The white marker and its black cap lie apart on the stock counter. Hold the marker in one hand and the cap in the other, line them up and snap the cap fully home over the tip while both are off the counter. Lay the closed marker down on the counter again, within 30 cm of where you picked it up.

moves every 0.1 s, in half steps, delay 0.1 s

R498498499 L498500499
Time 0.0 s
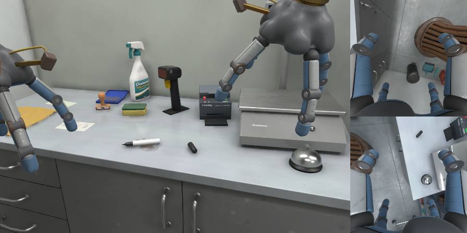C522 R549545395486594532596505528195t500390679i609500679m500609679r391500679e460445373 L425561375508600499564495424195t500610679i610500679m500390679r390500679e457517282

hold
L497500501
L498500503503502499500
L498502508504502500500
R497498498 L499502511504504500500e488518505
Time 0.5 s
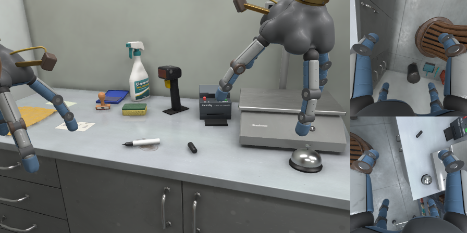C522 R549545395486594532596505528195t500390679i609500679m500609679r391500679e460445373 L425561375508600500564495423195t500610679i610500679m500390679r390500679e457518282

L499502513506504501500e483522506
L499504518507506499500e484522507
L499506522509508500500e482526508
L500506525509508500500e479530509
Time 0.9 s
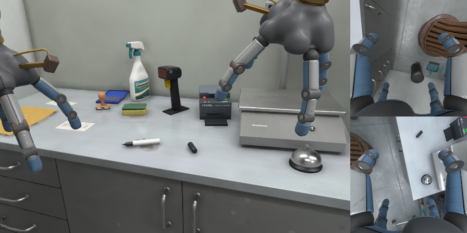C522 R549545395486594532596505528195t500390679i609500679m500609679r391500679e460445373 L425562380507600505561499420195t500610679i610500679m500390679r390500679e454522282

L501504526512508500500e475532509
L502504529512510500500e473532508
L503504531512510500500e469536510
L504504534513512501500e465538513
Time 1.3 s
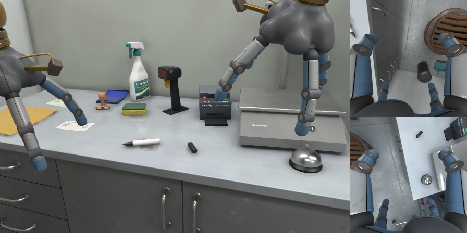C522 R549545395486594532596505528195t500390679i609500679m500609679r391500679e460445373 L426564386507599512555506417195t500610679i610500679m500390679r390500679e448529283

L505504535513514501500e461542512
L507504536514514499500e460540514
L508504539516514500500e456540517
L511502538516516500500e453542519
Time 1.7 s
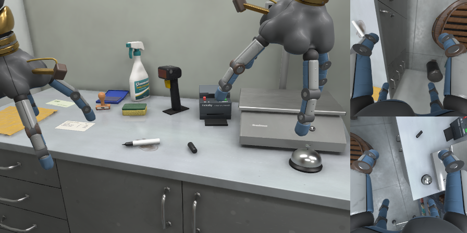C522 R549545395486594532596505528195t500390679i609500679m500609679r391500679e460445373 L428565395508597522546516413195t500610679i610500679m500390679r390500679e440537286

L512502539514516499500e451542523
L512502539514518499500e449540526
L515500538514518499500e446540527
L519498536514518499500e443538528
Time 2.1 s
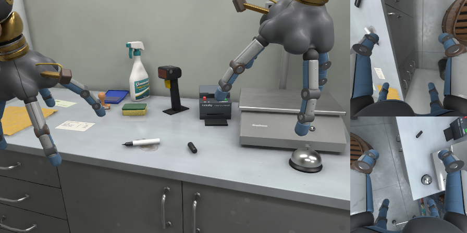C522 R549545395486594532596505528195t500390679i609500679m500609679r391500679e460445373 L431565405511595531534526410195t500610679i610500679m500390679r390500679e429546290

L519500536514520499500e442538529
L519500536514522499500e442536534
L521498532514522499500e440534537
L522498531513520498500e439530539
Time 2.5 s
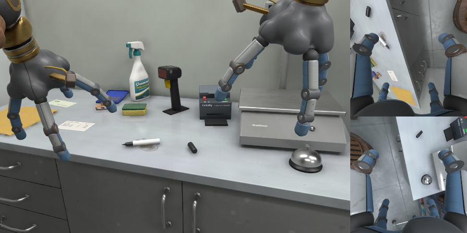C522 R548545395486594532596505528195t500390679i609500679m500609679r391500679e460445373 L436565413516591538520535409195t500610679i610500679m500390679r390500679e416555297

L523496529513520498500e440528542
L524496527513522498500e439524544
L525498525510522499500e440522546
L524498523510522499500e440518549
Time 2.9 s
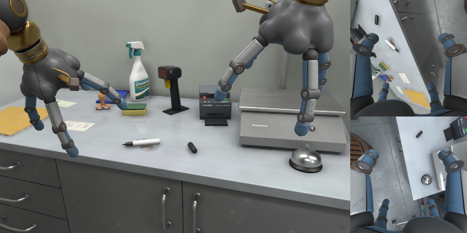C522 R548545395486594532596505528195t500390679i609500679m500609679r391500679e460445373 L442565420523587543505543410195t500610679i610500679m500390679r390500679e402561306

L523496520510520499500e440516549
L522496517507520499500e444512551
L521498516507520499500e446508552
L520498513507520499500
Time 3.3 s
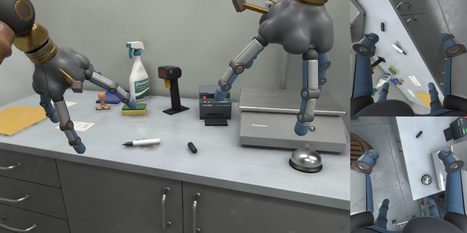C522 R548545395486594532596505528195t500390679i609500679m500609679r391500679e460445373 L447564425529585544491549413195t500610679i610500679m500390679r390500679e390564316

L521498512505520498500
L519498511504518500500
L516498509504516500500e449498554
L515498506504516500500e461496545
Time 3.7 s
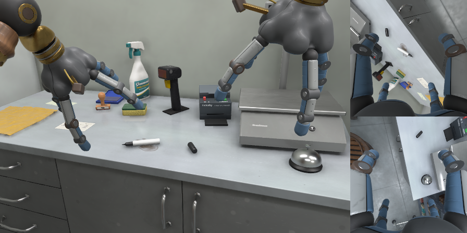C522 R548545395486594532596505528195t500390679i609500679m500609679r391500679e460445373 L452564429535583543479552417195t500610679i610500679m500390679r390500679e378565328

L516496504503516499500e460492546
L514496503503516499500e459490548
L511498504502514501500
L511498504502512501500
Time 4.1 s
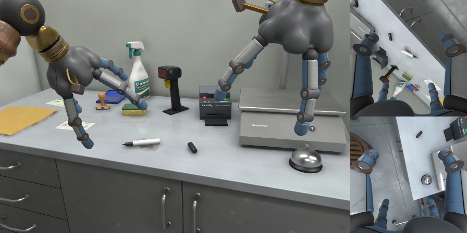C522 R548545395486594532596505528195t500390679i609500679m500609679r391500679e460444373 L456564430539582541469554422195t500610679i610500679m500390679r390500679e370564337

L510498503502512501500e470490541
L508498502502510501500e472490537
L507496499500508500500e476490535
L507496499500508500500e480490532
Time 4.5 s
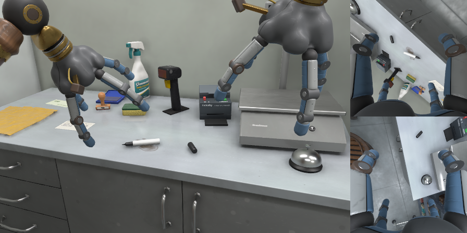C522 R548545395486594532596505528195t500390679i609500679m500609679r391500679e460445373 L458564432541583538462554425195t500610679i610500679m500390679r390500679e364562345

L506498501502508501500e483490527
L504498500e485492523
L504498497500504500500e488492521
L502498497500504500500e490494517
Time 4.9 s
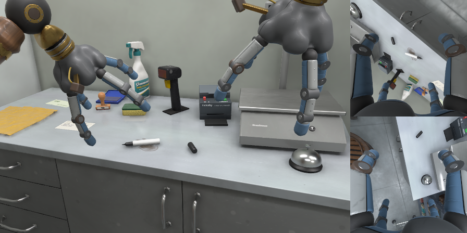C522 R548545395486594532596505528195t500390679i609500679m500609679r391500679e460445373 L459563432543583537458554427195t500610679i610500679m500390679r390500679e360560350

L501498498
L501498498
hold
hold
hold
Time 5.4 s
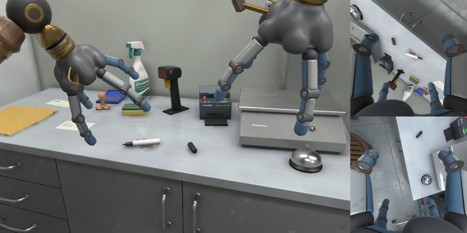C522 R548545395486594532596505528195t500390679i609500679m500609679r391500679e460445373 L460563432543583536457554427195t500610679i610500679m500390679r390500679e359559352

hold
L500498496
L499498493
hold
L500498496
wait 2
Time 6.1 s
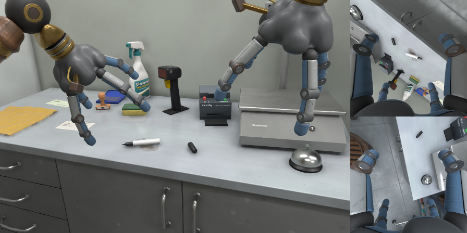C522 R548545395486594532596505528195t500390679i609500679m500609679r391500679e460445373 L459563432543583536457554427195t500610679i610500679m500390679r390500679e359560351

R499498497502496501500t500504500i496500500m500496500r504500500 L502500501503506504500t500495500i495500500m500505500r505500500
R497498501503494502500t500510500i490500500m500490500r510500500 L504502505502512508500t500490500i490500500m500510500r510500500
R496500503505490503500t500511500i489500500m500489500r511500500 L506504510503516511500t500489500i488500500m500512500r512500500
R495500504505488503500t500509500i489500500m500489500r511500500 L508506514506520515500t500491500i489500500m500511500r511500500
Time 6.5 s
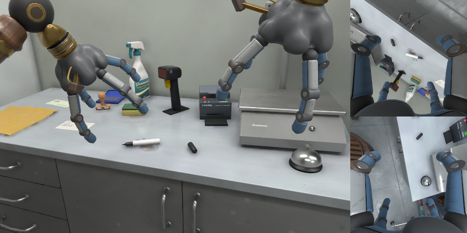C522 R548545395484593533595505531184t500398679i602500679m500602679r398500679e460445373 L460564433542584534451553431184t500602679i602500679m500398679r398500679e358558355

R494500503505486503500t500506500i489500500m500489500r511500500 L509506517506522515500t500494500i489500500m500511500r511500500
R493500505507486504500t500505500i489500500m500489500r511500500 L507508516505524516500t500495500i489500500m500511500r511500500
R493500505509486505500t500506500i489500500m500489500r511500500 L506508517505526516500t500494500i489500500m500511500r511500500
R493500505509484505500t500507500i489500500m500489500r511500500 L508508518506526515500t500493500i489500500m500511500r511500500
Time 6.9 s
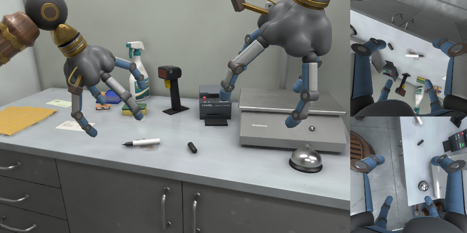C522 R546545397478591536591506541161t500407679i588500679m500588679r412500679e463445374 L461566437537588531433548443161t500593679i588500679m500412679r412500679e355552368

R493502505507486504500t500508500i489500500m500489500r511500500 L509510517504524514500t500492500i489500500m500511500r511500500
R493502505508486502500t500508500i489500500m500489500r511500500 L509510517503524515500t500492500i488500500m500512500r511500500e497462558
R490502506510486503500t500509500i489500500m500489500r511500500 L508510518503526515500t500491500i488500500m500512500r512500500
R490502506509486505500t500509500i489500500m500489500r511500500e521502503 L508512518503526515500t500491500i488500500m500512500r512500500
